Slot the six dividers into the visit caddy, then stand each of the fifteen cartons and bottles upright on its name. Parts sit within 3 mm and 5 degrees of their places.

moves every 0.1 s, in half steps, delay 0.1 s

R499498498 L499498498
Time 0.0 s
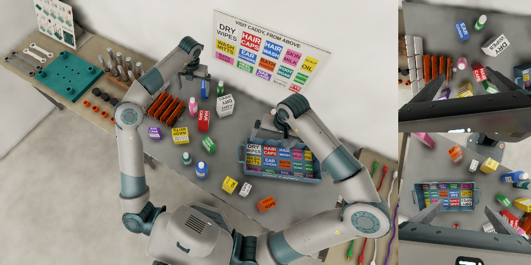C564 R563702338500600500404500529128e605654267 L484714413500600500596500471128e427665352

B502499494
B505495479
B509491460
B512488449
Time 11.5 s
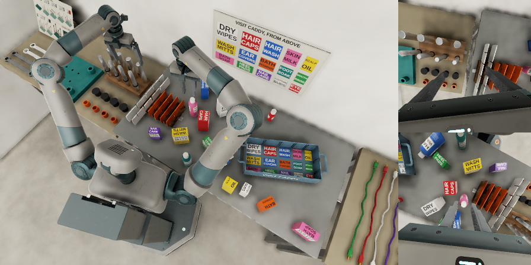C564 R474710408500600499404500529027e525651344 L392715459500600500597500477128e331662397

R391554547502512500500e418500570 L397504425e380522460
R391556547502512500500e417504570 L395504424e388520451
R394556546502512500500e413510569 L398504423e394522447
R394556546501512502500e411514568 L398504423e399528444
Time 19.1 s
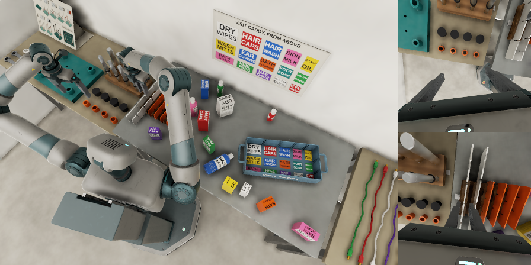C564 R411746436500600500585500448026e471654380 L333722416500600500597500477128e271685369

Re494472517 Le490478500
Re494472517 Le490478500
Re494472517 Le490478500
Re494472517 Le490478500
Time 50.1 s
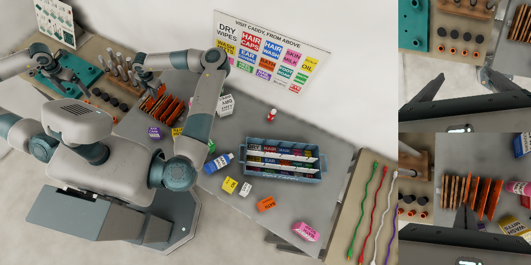C564 R431736422500600501586500449003e513649397 L333721416500600500597500477128e264657367

R605426450500494500500
R615436446498494500500e605460436
R615438444498492500500e602462429
R615438444499492498500
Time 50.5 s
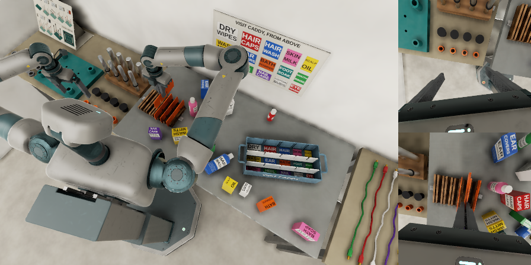C564 R449723414499600501588501452003e531642386 L333721416500600500597500477128e264657367

R615442444499492498500
R617448443498494500500
R622462442498494500500
R626480441500492500500
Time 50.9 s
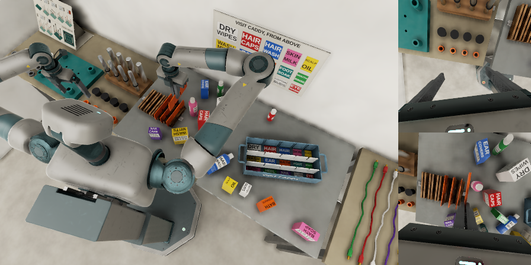C564 R468713404500600501590500456003e550638370 L333721416500600500597500477128e264658367

R626498441500492500500e597522394
R626508441499492498500
R626512441499492498500
R626516441499492498500
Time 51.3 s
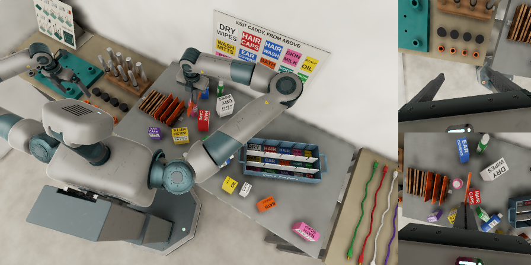C564 R490713395500600501592501460003e567643350 L333721416500600500597500477128e264658367

R627518439500492500500
R627518439500494500500e565546366
R627516439500494500500
R627516439499492498500
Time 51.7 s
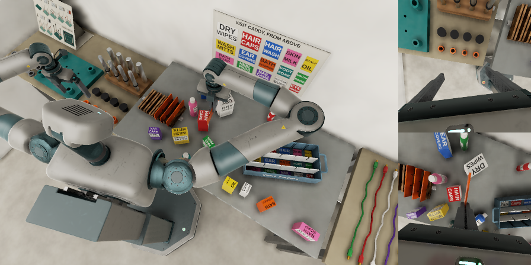C564 R513716385499600501593501464003e579652326 L333721416500600500597500477128e264657367

R624516440499492498500
R626516441500492498500
R624514440500492498500
R626516441500492498500
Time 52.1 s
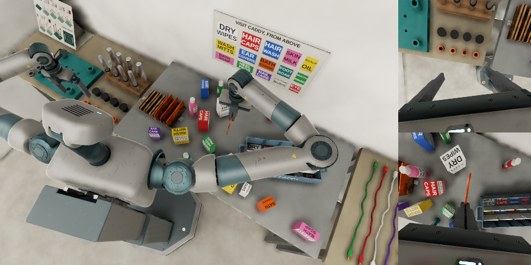C564 R535719374499600500595501469003e585662302 L333721416500600500597500477128e264657367

R624516440499492498500
R624516440499494498500
R624516440500494498500
R626516443500492498500
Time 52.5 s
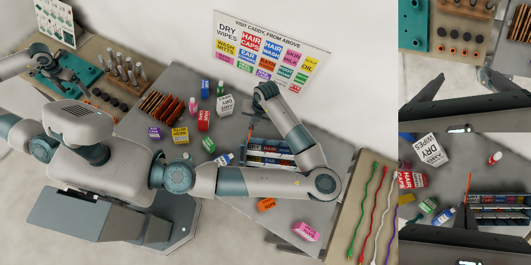C564 R556722364499600500596501473003e584670283 L334721416500600500597500477128e264657367

R626516441500492498500
R626514443500492498500e485532435 Le501496502
R624514442500492498500e485532445
R624514442500492498500
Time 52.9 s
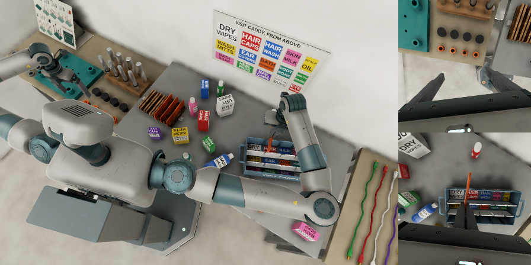C564 R579725354499600500597501478003e582675269 L334721416500600500597500477128e264657367

R624516442499492498500
R626516443499494498500
R626516443499494498500
R626514443500492498500e494508484
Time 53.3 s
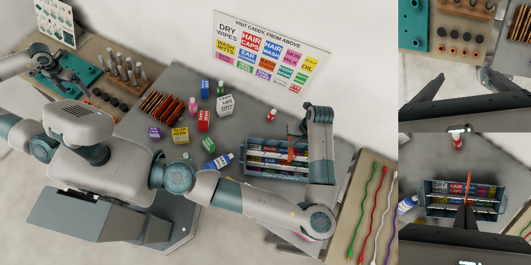C564 R600728344499600500598501482003e580678263 L334721416500600500597500477128e264657367

R616522447e498506493
R602536455501494496500e499506498
R574548467
R544550482
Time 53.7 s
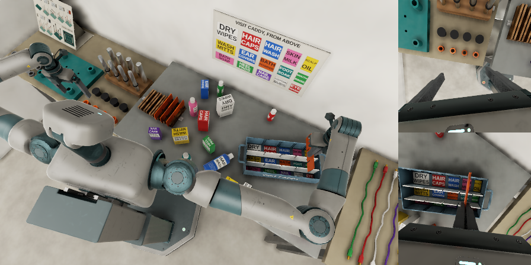C564 R620734335499600500599501486003e579679262 L334721416500600500597500477128e264657367

R518540494500498498500
R504526499
R500514502
hold
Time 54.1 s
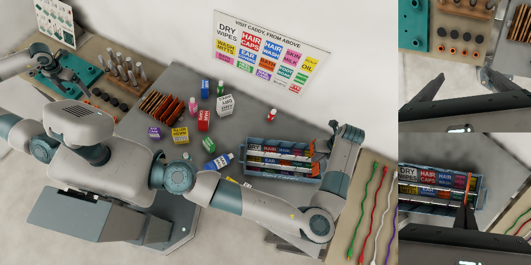C564 R624741334500600500599500487003e579679262 L334721416500600500597500477128e264657367

hold
hold
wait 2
R496496499
hold
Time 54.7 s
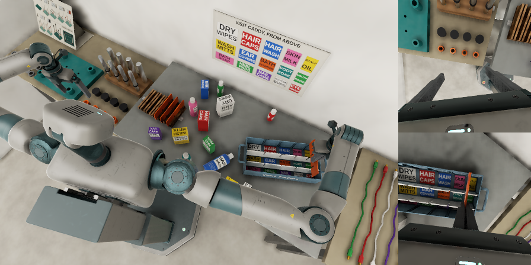C564 R624741334500600500599500487003e579679262 L334721416500600500597500477128e264657367

R496496499
R496496499
hold
hold
hold
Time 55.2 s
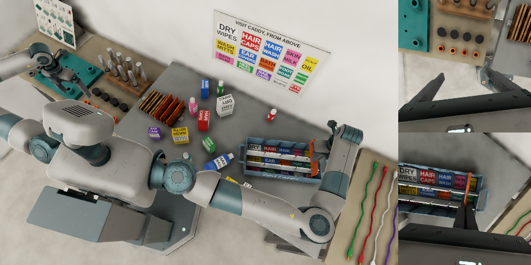C564 R624741334500600500599500487003e579679262 L334721416500600500597500477128e264657367

R499516496
R497534495
R498554493
R499562498
R499568498e501506504
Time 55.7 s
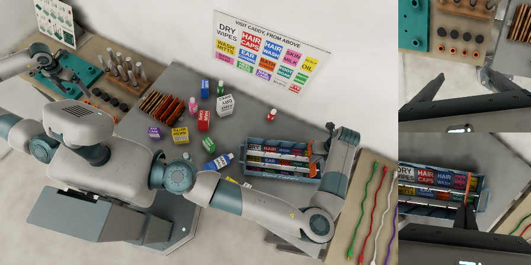C564 R624748334500600500599500487003e579679261 L334721416500600500597500477128e264657367

R498566500e501506504
R499552498e501508504
R499536498e501504504
Re501498502
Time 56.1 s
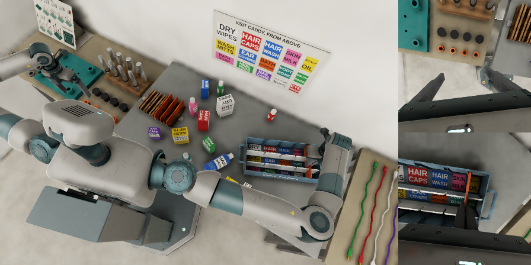C564 R624759334500600500599500487003e579680262 L334721416500600500597500477128e264657367

hold
hold
hold
hold
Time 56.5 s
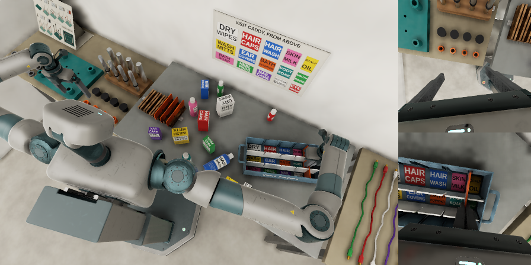C564 R624760334500600500599500487003e579679262 L334721416500600500597500477128e264657367

hold
R499498498500500500513
hold
hold
hold
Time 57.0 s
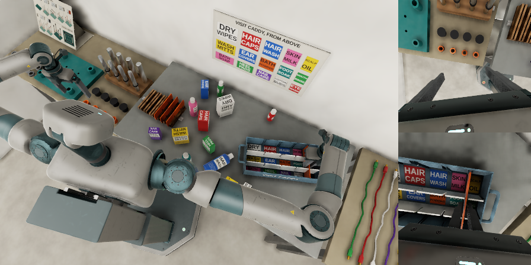C564 R624760333500600500599500487016e579679262 L334721416500600500597500477128e264657367

R498494500
R498476500
R498450500
R498416500
R494392500500498500500e499502498
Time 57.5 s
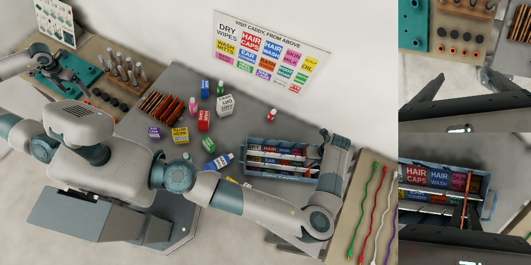C564 R624756333500600500599500487016e579679261 L334721416500600500597500477128e264657367

R472392512500490500500
R447408524498478500510
R414438538498464500500
R393462549498454500500
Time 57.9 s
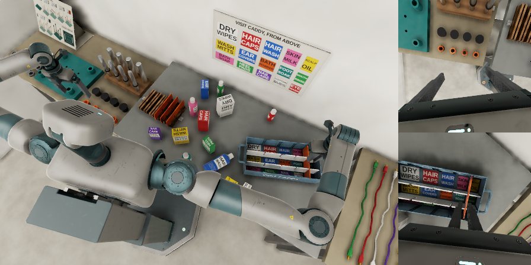C564 R618738336500600500600500495026e579679261 L334721416500600500597500477128e264657367

R381478557500450500500
R376484558500448502500e508496525
R376486558500448502500
R376486560500448502500
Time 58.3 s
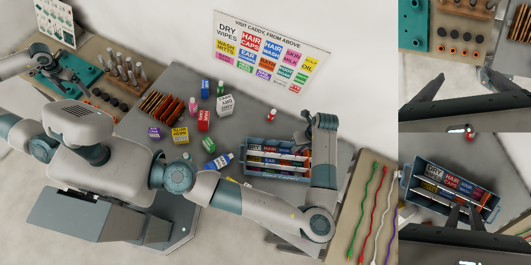C564 R598734346501600500597499525026e580678264 L334721416500600500597500477128e264657367

R374486559500448502500
R374486559501448502500
R374486557501448502500
R374486557501448504500
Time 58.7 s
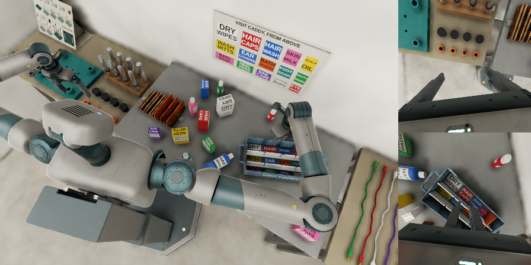C564 R577732356501600500584499554026e583674273 L334721416500600500597500477128e264657367

R374486557500446502500
R376486560500446502500
R376484560500448502500e508458607
R376486558500448502500
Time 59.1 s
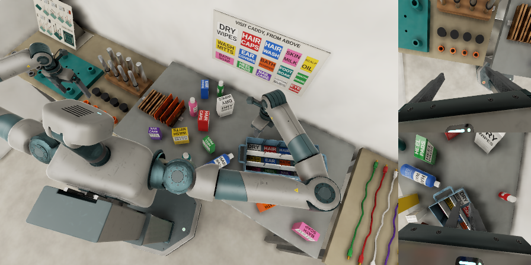C564 R555730367501600500563499578026e585668290 L334721416500600500597500477128e264657367

R376484558501448502500
R376484558500448502500
R376484558500448502500
R376486558500448502500
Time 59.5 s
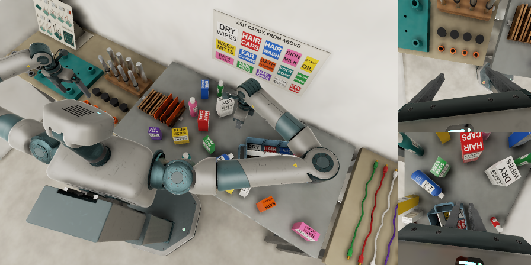C564 R534727377501600500536500593026e584660312 L333721416500600500597500477128e264657367

R376486558501448502500e464458637
R378486558501448502500e456460635
R379484556501448502500e446462635
R379484556500448502500e437470635
